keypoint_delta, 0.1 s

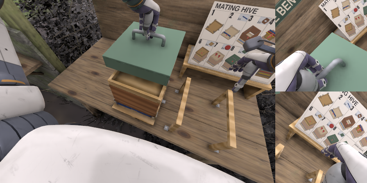R 379 309 265, 0 100 0, 41 0 91, 96, tips 15 -12 123, 21 106 124, 4 106 125, -12 107 122, -28 104 102. L 45 220 407, 3 100 5, -57 6 -82, 0, tips 15 -40 123, 21 -56 126, 5 -53 125, -13 -52 122, -27 -52 109. Base. Head 19 57. Camera 571, 0 84 55, 100 0 0

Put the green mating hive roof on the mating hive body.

R500499499500501501500501501t500500500i500500500m500500500r500500499l500500500 L494503457500500500500500500t498487495i499510497m500501500r500502499l501501500 B500500500
